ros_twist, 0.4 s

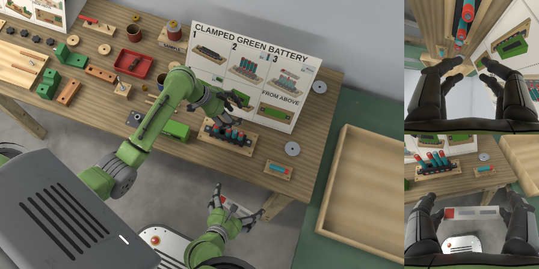R 332 -151 976, 76 -7 -64, -9 -100 0, 126, tips 18 -74 147, 18 74 147, -18 62 146, -18 -62 146. L 581 -25 1008, 26 -59 -76, 90 44 -3, 32, tips 19 24 147, 18 -24 147, -18 -24 146, -18 24 146. Base. Camera 104 -155 2087, 32 17 -93, 45 -89 -1

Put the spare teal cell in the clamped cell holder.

right_twist: {linear: {x: 0.000, y: -0.001, z: 0.000}, angular: {x: 0.00, y: 0.00, z: 0.00}}
right_gripper: {position: 0.126}
right_thumb: {thumb_x: 0.000, thumb_y: 0.000, thumb_z: 0.000}
right_index: {index_x: 0.000, index_y: 0.000, index_z: 0.000}
right_middle: {middle_x: 0.000, middle_y: 0.000, middle_z: 0.000}
right_ring: {ring_x: 0.000, ring_y: 0.000, ring_z: 0.000}
left_twist: {linear: {x: -0.080, y: -0.224, z: -0.043}, angular: {x: -0.07, y: -0.06, z: -0.43}}
left_gripper: {position: 0.032}
left_thumb: {thumb_x: 0.000, thumb_y: 0.000, thumb_z: 0.000}
left_index: {index_x: 0.000, index_y: 0.000, index_z: 0.000}
left_middle: {middle_x: 0.000, middle_y: 0.000, middle_z: 0.000}
left_ring: {ring_x: 0.000, ring_y: 0.000, ring_z: 0.000}
cmd_vel: {linear: {x: 0.000, y: 0.000}, angular: {z: 0.000}}
